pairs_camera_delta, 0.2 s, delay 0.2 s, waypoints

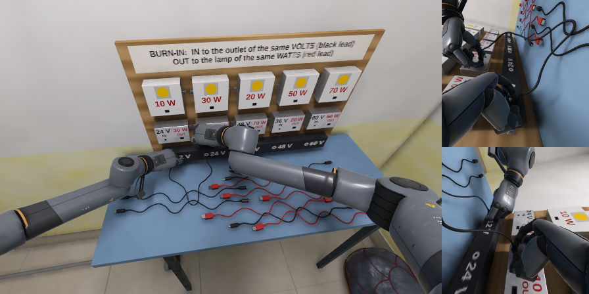R -61 -31 722, -10 -4 99, -98 -18 -11, 1, tips 16 33 107, 25 56 110, 6 45 64, -14 43 56. L -199 58 782, -8 4 100, -93 35 -8, 1, tips 17 -33 107, 25 -57 109, 6 -45 64, -14 -43 56. Base. Camera 672, 0 -70 -71

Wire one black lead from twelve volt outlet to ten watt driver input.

R: position x=+0 y=-9 z=+10 rotation rx=-0.1 ry=+0.1 rz=+0.0 grip=-1 thumb thumb_x=+4 thumb_y=+18 thumb_z=-9 index index_x=-1 index_y=-19 index_z=-13 middle middle_x=+0 middle_y=+0 middle_z=+1 ring ring_x=+0 ring_y=+0 ring_z=+0 | L: position x=-3 y=-8 z=+10 rotation rx=+0.5 ry=-0.1 rz=-0.7 grip=-1 thumb thumb_x=+4 thumb_y=-18 thumb_z=-8 index index_x=-1 index_y=+18 index_z=-12 middle middle_x=+0 middle_y=+0 middle_z=+0 ring ring_x=+0 ring_y=+0 ring_z=+0 | base forward=+0 left=+0 turn_left=+0.0
